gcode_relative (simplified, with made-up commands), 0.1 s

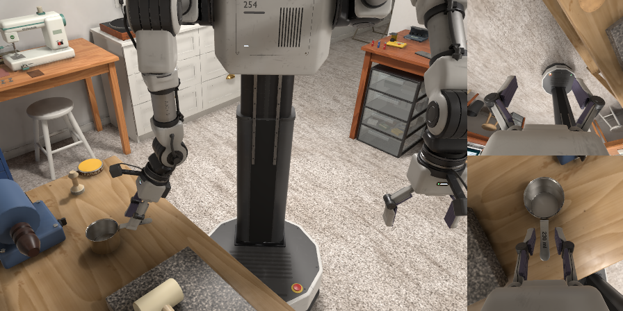R 492 -349 69, 19 -49 -85, -94 -35 -1, 36. L 680 248 260, 0 0 -100, 0 -100 0, 96. Camera 1194 -53 743, -83 -4 -56, -5 100 0

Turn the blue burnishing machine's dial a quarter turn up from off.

T1 G91 G1 X-6.5 Y-9.7 Z11.6 A-5.4 B-2.9 C2.9 S32.9
